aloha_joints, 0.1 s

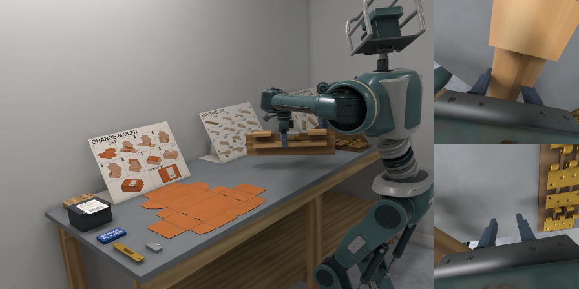R joints 85 63 -86 96 -92 90 -151, 471 -352 148, 0 0 -100, 7 -100 0, 40. L joints 93 2 -101 69 -84 81 -80, 498 -41 129, 0 0 -100, 56 -83 0, 58. Torso joints 416. Base. Camera -516 1367 590, 70 -67 -25, -70 -71 -8
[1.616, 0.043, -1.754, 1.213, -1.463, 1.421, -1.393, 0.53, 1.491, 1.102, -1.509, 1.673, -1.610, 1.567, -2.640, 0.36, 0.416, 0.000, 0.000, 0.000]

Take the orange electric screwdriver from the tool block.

[1.618, 0.046, -1.750, 1.215, -1.459, 1.422, -1.395, 0.16, 1.491, 1.102, -1.510, 1.674, -1.610, 1.566, -2.640, 0.36, 0.416, -0.002, -0.006, 0.000]
